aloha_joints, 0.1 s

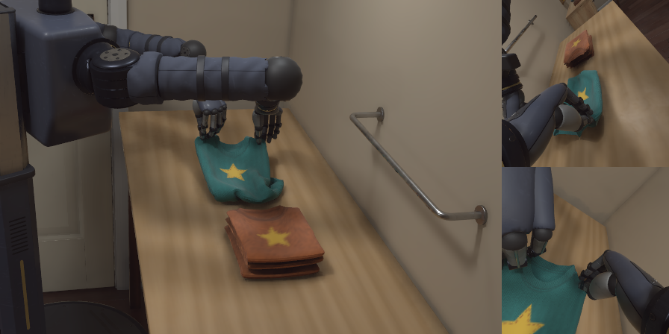R joints 99 47 -119 102 79 -30 19, 558 -153 88, 0 0 -100, 73 69 0, 0, tips 15 40 124, 22 51 126, 4 50 126, -12 47 121, -28 49 109. L joints 69 21 -79 100 86 -63 -26, 424 -75 105, 1 -1 -100, 17 98 0, 0, tips 15 -37 125, 22 -50 126, 5 -51 126, -13 -47 121, -28 -49 110. Torso joints 659. Camera -617 -1355 864, 62 64 -46, 75 -66 7
[1.204, 0.359, -1.376, 1.753, 1.507, -1.091, -0.457, 0.00, 0.015, -0.037, 0.125, 0.022, -0.050, 0.126, 0.005, -0.051, 0.126, -0.013, -0.047, 0.121, -0.028, -0.049, 0.110, 1.722, 0.817, -2.078, 1.784, 1.379, -0.532, 0.327, 0.00, 0.015, 0.040, 0.124, 0.022, 0.051, 0.126, 0.004, 0.050, 0.126, -0.012, 0.047, 0.121, -0.028, 0.049, 0.109, 0.659]

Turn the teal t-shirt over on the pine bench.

[1.219, 0.357, -1.364, 1.756, 1.521, -1.107, -0.450, 0.00, 0.022, -0.086, 0.096, 0.018, -0.024, 0.111, 0.005, -0.037, 0.118, -0.013, -0.047, 0.121, -0.028, -0.050, 0.110, 1.751, 0.819, -2.059, 1.791, 1.421, -0.567, 0.306, 0.00, 0.022, 0.082, 0.098, 0.019, 0.028, 0.113, 0.005, 0.035, 0.117, -0.012, 0.047, 0.121, -0.028, 0.049, 0.109, 0.659]
